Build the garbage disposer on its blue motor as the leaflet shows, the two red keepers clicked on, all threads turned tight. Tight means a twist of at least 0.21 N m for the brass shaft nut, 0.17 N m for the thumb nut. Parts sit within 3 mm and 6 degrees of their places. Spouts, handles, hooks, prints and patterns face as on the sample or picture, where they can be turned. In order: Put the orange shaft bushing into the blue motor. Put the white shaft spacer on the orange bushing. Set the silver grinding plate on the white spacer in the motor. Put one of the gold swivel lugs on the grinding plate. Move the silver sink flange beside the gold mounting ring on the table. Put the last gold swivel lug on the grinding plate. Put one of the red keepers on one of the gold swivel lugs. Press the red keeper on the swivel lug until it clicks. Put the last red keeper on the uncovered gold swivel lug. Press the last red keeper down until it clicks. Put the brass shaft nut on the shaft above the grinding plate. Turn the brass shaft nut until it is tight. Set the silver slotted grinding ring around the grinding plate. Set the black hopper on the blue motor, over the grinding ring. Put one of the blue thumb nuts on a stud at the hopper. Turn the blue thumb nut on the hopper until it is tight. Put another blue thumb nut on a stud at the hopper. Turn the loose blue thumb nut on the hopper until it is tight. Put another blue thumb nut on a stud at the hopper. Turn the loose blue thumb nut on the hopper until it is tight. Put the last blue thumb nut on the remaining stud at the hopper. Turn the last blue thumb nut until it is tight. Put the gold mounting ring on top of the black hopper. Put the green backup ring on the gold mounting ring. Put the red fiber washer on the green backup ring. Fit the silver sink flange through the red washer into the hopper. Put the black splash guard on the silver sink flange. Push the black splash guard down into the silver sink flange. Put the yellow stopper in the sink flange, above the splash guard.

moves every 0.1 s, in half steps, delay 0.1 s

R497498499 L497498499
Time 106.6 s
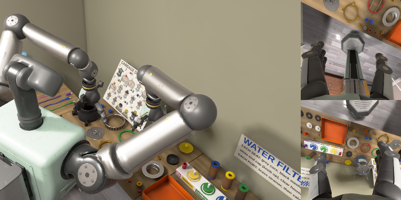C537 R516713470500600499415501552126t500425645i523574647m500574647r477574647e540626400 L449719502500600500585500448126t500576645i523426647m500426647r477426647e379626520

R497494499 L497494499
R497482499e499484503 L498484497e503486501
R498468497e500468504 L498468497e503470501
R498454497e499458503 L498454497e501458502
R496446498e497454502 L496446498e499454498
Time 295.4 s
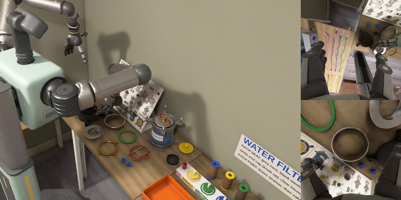C537 R469787583500600500400500502126t500398626i523603629m500600630r477601631e502678528 L407720634500600500575500434126t500576645i523426647m500426647r477426647e334632627

R501528497t500511509i500489506m500490507r500491504
R501534497t500512510i500490505m500490507r500491504
R501536497t500512509i500490506m500489508r500494503
R499530498t500512509i500490507m500493505r500493505
R499524498t500505504i500495504m500494504r500493505
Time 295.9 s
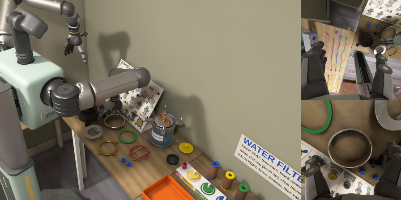C537 R469796583500600500400500502126t500413638i523586639m500584641r477588638e501684529 L407720634500600500575500434126t500576645i523426647m500426647r477426647e334632627

R499522498t500505503i500496503m500496502r500493504
R499516498i500499500m500498501r500498501
Rt500507503i500497501m500496501r500497501
R501500497t500502501i500497502m500499501r500497502
Rt500502501i500498501m500498501r500498501
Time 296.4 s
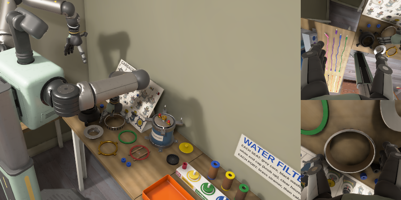C537 R469800583500600500400500502126t500420642i523582642m500579643r477582642e501687530 L407720634500600500575500434126t500576645i523426647m500426647r477426647e334632627

Rt500507503i500496502m500496502r500496502
Rt500499500i500499501m500499501r500499501
Rt500502502i500497503m500496503r500496503
Rt500504502i500494504m500494503r500493504
Rt500509502i500490503m500490502r500490503
Rt500511502i500488502m500489501r500489502
Rt500507500i500488500m500489500r500489500
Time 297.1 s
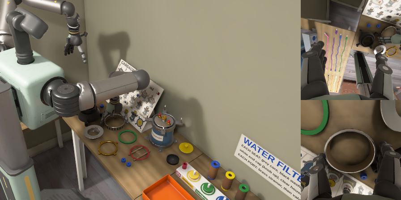C537 R469800583500600500400500502126t500425645i523574646m500572647r477574646e501687530 L407720634500600500575500434126t500576645i523426647m500426647r477426647e334632627

Rt500495499i500489500m500499500r500489500
R499498498t500498501i500500501m500498501r500499500
Rt500512505i500500501m500495502r500500501
Rt500526506i500494502m500489502r500498502
Rt500527506i500490502m500487503r500491503
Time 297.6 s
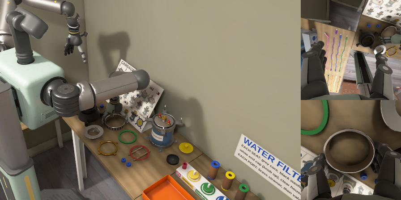C537 R469800583501600500400501502123t500426645i523565647m500567647r477564647e501687530 L407720634500600500575500434126t500576645i523426647m500426647r477426647e334632627

Rt500523504i500490502m500484503r500489502
Ri500487502m500481503r500486502
hold
Rr500487502
R501492497
R501476497
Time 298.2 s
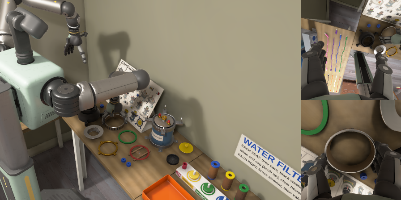C537 R469800583500600500400500502120t500430646i523563647m500567646r477563648e501687530 L407720634500600500575500434126t500576645i523426647m500426647r477426647e334632627

R505450497501498502500
R515424493501494502500
R531408485500488500500i500489502r500489502
R548408479500480500500e517432460
R561410477500476500500
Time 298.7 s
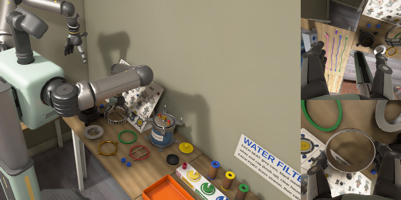C537 R473784581500600500400500496120t500430646i523563647m500567646r477564648e504678525 L407720634500600500575500434126t500576645i523426647m500426647r477426647e334632627

R567414476500476500500
R569414474500476500500
R567414476500476500500
R566416477499476498500
R568422473501476497500
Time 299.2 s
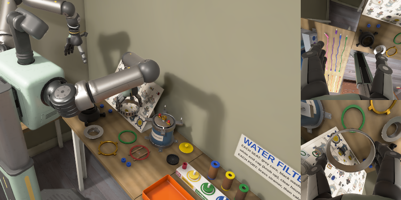C537 R494759574499600500404500471120t500430646i523563647m500567646r477564648e509660507 L407720633500600500575500434126t500576645i523426647m500426647r477426647e334632627

R576430467502476499500e503464453
R587446461500478500500e503470453
R591462456500478500500e503480457
R594480451499476498500e506494461
R596492450501476497500e506500465
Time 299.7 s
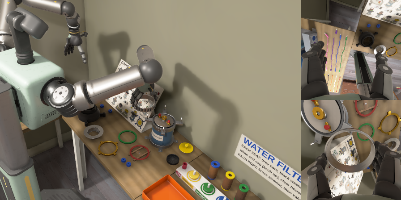C537 R514747565499600500412499453120t500430646i523563647m500567646r477564648e510653495 L407720633500600500575500434126t500576645i523426647m500426647r477426647e334632627

R596504450501476497500e506506472
R587510454502478499500e506510480
R573518458500480500500e505512490
R550522470499486498500
R526530485
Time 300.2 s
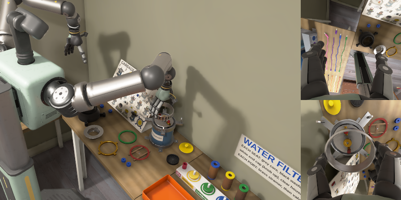C537 R538750553499600500423499436120t500430646i523563647m500567646r477564648e512655487 L408720633500600500575500434126t500576645i523426647m500426647r477426647e334632627

R507536496
R499536498
R497528499502500499500
Rt500521504m500481503
hold
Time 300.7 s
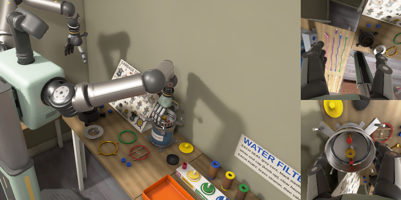C537 R540760552500600500424500435120t500430646i523563647m500567646r477564648e514660487 L407720633500600500575500434126t500576645i523426647m500426647r477426647e334632627

hold
R496496498
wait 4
R496496500
hold
hold
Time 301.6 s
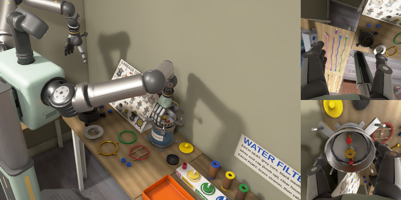C537 R540760552500600500424500435120t500430645i523563648m500567647r477563648e514660487 L407720633500600500575500434126t500576645i523426647m500426647r477426647e334632627

hold
hold
R497500499
R498506501
R500508500499500503500
R500506500
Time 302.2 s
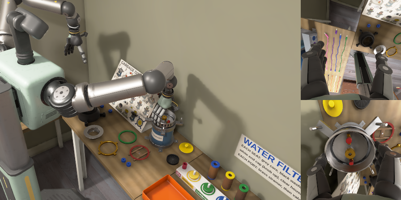C537 R540761552499600500424500435120t500430645i523563648m500567647r477563648e514661487 L407720633500600500575500434126t500576645i523426647m500426647r477426647e334632627

R497504499
R497506499
R497506499
R497504499
R497500499
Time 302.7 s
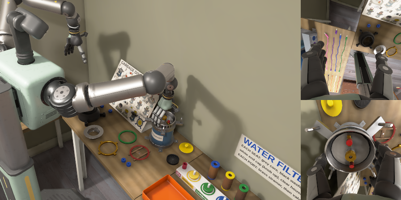C537 R540764552498600500424499435120t500430645i523563648m500567647r477563648e514662489 L407720633500600500575500434126t500576645i523426647m500426647r477426647e334632627

hold
Rt500520504i500488502m500480504r500490502
hold
R496498498t500511503i500494501m500489502r500495501
Rt500501500i500499500m500499500r500499500
Rt500500501i500501500m500501500r500501500
R499498498t500500501i500501500m500501500r500501500
Ri500502500m500501500r500502500
Rt500500501m500501500
Rt500497500i500505500m500504500r500504500
Rt500494498i500509499m500509499r500509499
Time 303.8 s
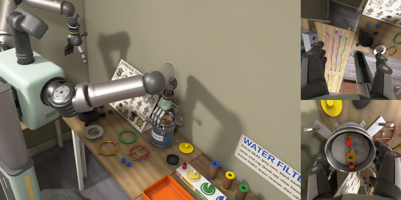C537 R540764553499600500424499435126t500426645i523566647m500570646r477566647e514662489 L407720633500600500575500434126t500576645i523426647m500426647r477426647e334632627

Rt500494497i500510498r500509498
Rt500497498m500504499r500507498
hold
Rm500499500
hold
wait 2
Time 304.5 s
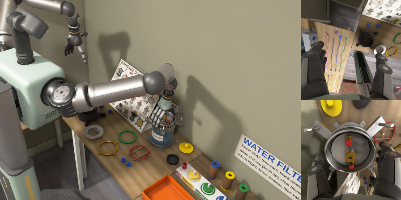C537 R540764552498600500424499435126t500421643i523576645m500577645r477576645e514662489 L407720633500600500575500434126t500576645i523426647m500426647r477426647e334632627

hold
Rt500501501
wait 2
R497480499t500505502i500497501m500496501r500497501
R497464499t500508501i500493501m500492501r500493501
R491458501t500511501i500490501m500489501r500490501
R479462501t500509500i500494500m500494500r500494500
R458468508t500503500i500495500m500495500r500495500
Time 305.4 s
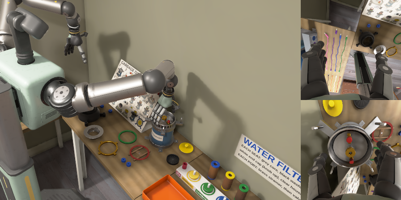C537 R539758553498600500424499435123t500429645i523570647m500569647r477570647e514660488 L407720633500600500575500434126t500576645i523426647m500426647r477426647e334632627

R433476515t500502500i500496500m500497500r500496500
R413482523
R399484525t500503500
R396486527t500501500i500498500m500498500r500498500
R391488530t500506502i500496501m500495501r500495501
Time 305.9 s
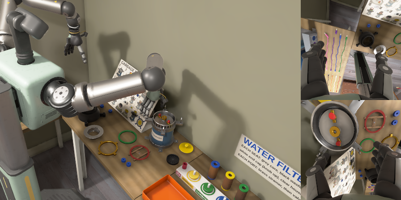C537 R521752558499600500424499435112t500434645i523563647m500564647r477563647e513657487 L407720633500600500575500434126t500576645i523426647m500426647r477426647e334632627

R392494529t500501500i500499500m500499500r500499500
R395500532498500501500i500501500m500501500r500501500e487490554
R399514539e483496570
R404524547500500500500e482506578
R408532550e478516583
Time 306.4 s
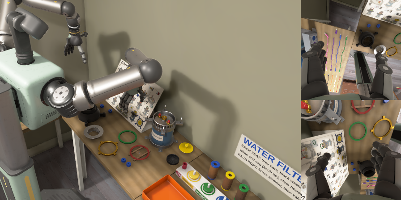C537 R493752567499600500424499435109t500436645i523562647m500562647r477562647e510655499 L407720633500600500575500434126t500576645i523426647m500426647r477426647e334632627

R409534551
R408532550500500500500
R407528548
R403526546
R402524544e450520582
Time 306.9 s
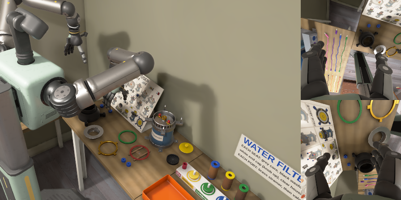C537 R469761581500600499424499435109t500435645i523563647m500563647r477563647e502659522 L407720634500600500575500434126t500576645i523426647m500426647r477426647e334632627

R401524542e444518579
R403524541e441520574
R403528538
R407526536
R415530534500500500500
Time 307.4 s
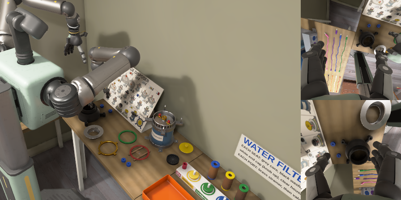C537 R442768593500600499424500435109t500435645i523563647m500563647r477563647e487665543 L407720634500600500575500434126t500576645i523426647m500426647r477426647e334632627

R427532528
R455532515
R480528506
R496514500
R500504496
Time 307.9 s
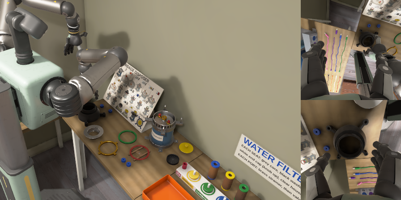C537 R426777600500600499424500435109t500435645i523563647m500563647r477563647e474673554 L407720634500600500575500434126t500576645i523426647m500426647r477426647e334632627

hold
hold
hold
hold
hold
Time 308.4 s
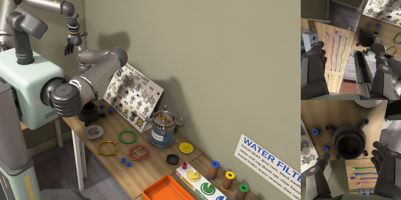C537 R426778599500600499424500435109t500435645i523563647m500563647r477563647e474673554 L407720634500600500575500434126t500576645i523426647m500426647r477426647e334632627

R503498498
hold
R502498496
hold
hold
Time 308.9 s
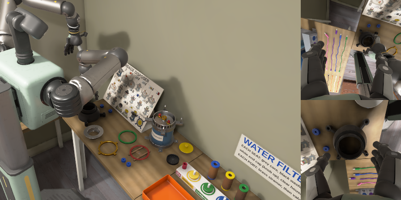C537 R427778599500600499424500435109t500435645i523563647m500563647r477563647e474673554 L407720634500600500575500434126t500576645i523426647m500426647r477426647e334632627

R501512497
R500528500
R500534500
R502530499
R501526497503500501500
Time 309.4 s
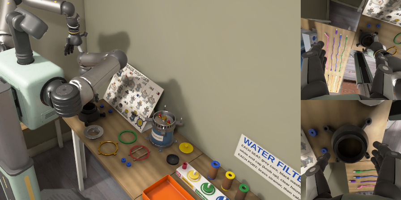C537 R427783600500600499424500435109t500435645i523563647m500563647r477563647e474676554 L407720634500600500575500434126t500576645i523426647m500426647r477426647e334632627

R501524497
R501514497
R501502497
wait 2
Rt500502500i500499500m500499500r500499500
Rt500505500i500495500m500495500r500495500
Rt500508500i500492500m500492500r500492500
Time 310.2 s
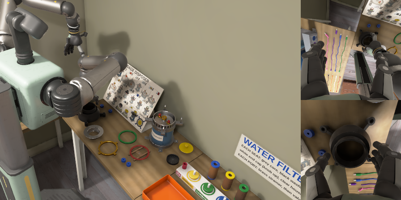C537 R427788600500600500424500435108t500436645i523562647m500562647r477562647e474680555 L407720634500600500575500434126t500576645i523426647m500426647r477426647e334632627

Rt500511500i500490500m500490500r500489500
Ri500489500m500489500r500489500
Rt500507500i500488500m500489500r500489500
Rt500501500i500488500m500488500r500489500
Rt500498500i500499500m500499500r500499500
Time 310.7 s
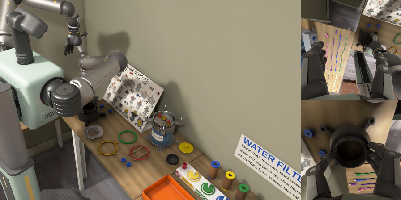C537 R427788600500600500424500435087t500446645i523549647m500550647r477549647e474680555 L407720634500600500575500434126t500576645i523426647m500426647r477426647e334632627

Rt500509501i500498500m500495500r500497500
Rt500521500i500494500m500492500r500494500
Rt500525500i500491500m500489500r500491500
Rt500525498i500485499m500482499r500485499
Rt500527497m500480499
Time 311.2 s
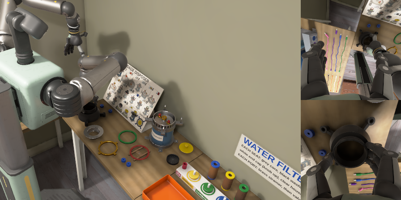C537 R427787600500600500424500435083t500448645i523544647m500549647r477543647e474680555 L407720634500600500575500434126t500576645i523426647m500426647r477426647e334632627

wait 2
R501482497
R502464496e501472497
R510452493
R525450487
R550448477
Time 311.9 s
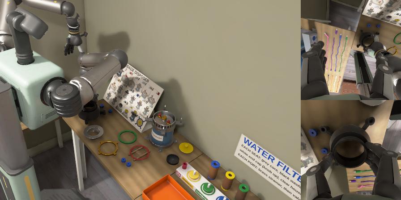C537 R428782599500600500424500435083t500448645i523544647m500548647r477543647e475675553 L407720634500600500575500434126t500576645i523426647m500426647r477426647e334632627

R570446469
R582446461
R585446459
R584448457
R582446454e548460431
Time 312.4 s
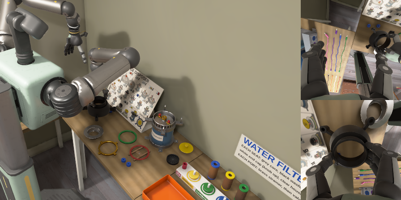C537 R446768592500600501424500435083t500448645i523544647m500548647r477543647e490665540 L407720634500600500575500434126t500576645i523426647m500426647r477426647e334632627

R581446452499502498500e544460429
R580446451e541464424
R579446449500502500500e537470421
R578442447500504500500e532470417
R576440444e521458418
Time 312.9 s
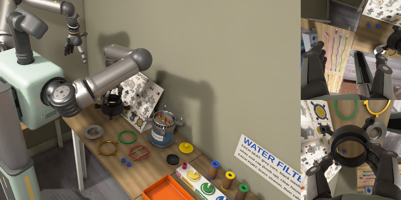C537 R468754579500600500423500436083t500448645i523544647m500548647r477543647e502655519 L407720634500600500575500434126t500576645i523426647m500426647r477426647e334632627

R570440443499504498500e510450420
R569436444e508458421
R567436442500504500500e506468420
R570440443e496464424
R574444445499502498500e493468431
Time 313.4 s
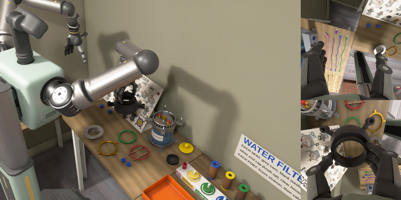C537 R488738565500600501421500438083t500448645i523544647m500548647r477543647e507644495 L407720634500600500575500434126t500576645i523426647m500426647r477426647e334632627

R582456454499504498500e498486444
R592472462e503500460
R600488474500504500500e505506478
R603500483e505508497
R605512489e506512513
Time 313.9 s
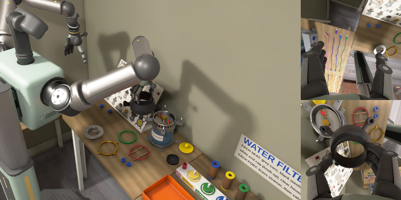C537 R512729553499600500420500441083t500448645i523544647m500548647r477543647e506641480 L407720633500600500575500434126t500576645i523426647m500426647r477426647e334632627

R601520494501502497500
R589526497
R571528499
R543526501
R517522501
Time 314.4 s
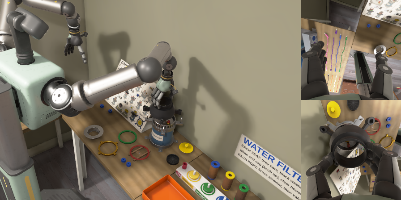C537 R537735552499600500419500442083t500448645i523544647m500548647r477543647e509646485 L408720633500600500575500434126t500576645i523426647m500426647r477426647e334632627

R503512501
hold
hold
hold
hold
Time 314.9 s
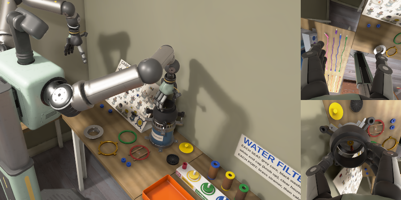C537 R540738552500600500419500442083t500448645i523544647m500548647r477543647e509647486 L407720633500600500575500434126t500576645i523426647m500426647r477426647e334632627

R497498499
hold
R494498502
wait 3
R498498497
R500502496499502503500
